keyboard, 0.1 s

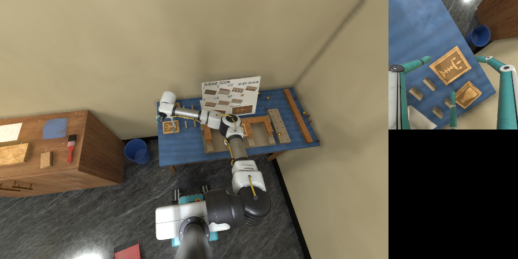R -182 1054 552, -12 99 1, -53 -7 84, 129, tips 0 -71 200, 62 36 199, -61 35 200. Base. Camera 1156, 0 90 43, 100 0 0

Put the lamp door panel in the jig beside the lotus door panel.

> a5 f9 q1 x1
